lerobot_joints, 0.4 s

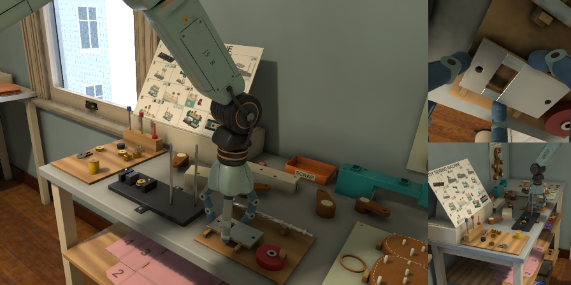R joints 21 42 93 5 37 66, 483 -200 17, 0 0 -100, -2 -100 0, 64, tips 0 -39 146, 35 20 147, -35 20 147. Torso joints 271. Base. Camera -25 -501 435, 77 52 -37, 58 -82 5
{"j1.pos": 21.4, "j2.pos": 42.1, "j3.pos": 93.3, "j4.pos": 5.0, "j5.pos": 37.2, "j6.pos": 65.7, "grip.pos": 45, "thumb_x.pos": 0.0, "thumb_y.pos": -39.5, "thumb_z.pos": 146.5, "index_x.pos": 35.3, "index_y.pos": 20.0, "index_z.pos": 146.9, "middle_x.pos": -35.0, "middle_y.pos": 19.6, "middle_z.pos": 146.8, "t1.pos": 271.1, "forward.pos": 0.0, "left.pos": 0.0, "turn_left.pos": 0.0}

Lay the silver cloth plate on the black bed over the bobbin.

{"j1.pos": 21.5, "j2.pos": 41.4, "j3.pos": 93.5, "j4.pos": 5.0, "j5.pos": 37.7, "j6.pos": 65.7, "grip.pos": 34, "thumb_x.pos": 0.0, "thumb_y.pos": -32.5, "thumb_z.pos": 144.8, "index_x.pos": 23.9, "index_y.pos": 15.3, "index_z.pos": 144.5, "middle_x.pos": -24.3, "middle_y.pos": 14.2, "middle_z.pos": 144.1, "t1.pos": 271.1, "forward.pos": 0.0, "left.pos": 0.0, "turn_left.pos": 0.0}
